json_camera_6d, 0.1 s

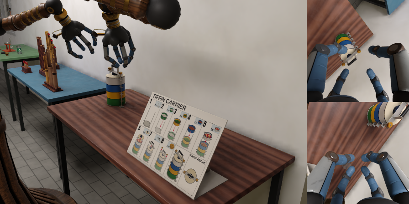R -148 -190 1352, 16 82 56, 89 -36 28, 34, tips 0 -27 179, 27 0 179, 0 26 178, -26 1 178. L -370 -294 1577, 44 65 62, -61 -28 74, 87, tips 0 53 179, 53 0 178, 0 -53 179, -53 0 179. Base. Camera 581, 0 -94 -34
{"right": {"position": [-0.148, -0.190, 1.352], "rotation": [-0.432, -0.451, 0.781, 0.888, -0.362, 0.282], "gripper": 0.034, "thumb": [0.000, -0.027, 0.179], "index": [0.027, 0.000, 0.179], "middle": [0.000, 0.026, 0.178], "ring": [-0.026, 0.001, 0.178]}, "left": {"position": [-0.370, -0.294, 1.577], "rotation": [-0.656, 0.702, -0.277, -0.614, -0.282, 0.737], "gripper": 0.087, "thumb": [0.000, 0.053, 0.179], "index": [0.053, 0.000, 0.178], "middle": [0.000, -0.053, 0.179], "ring": [-0.053, 0.000, 0.179]}, "base": [0.000, 0.000, 0.000]}

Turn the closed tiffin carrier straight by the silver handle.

{"done": true}
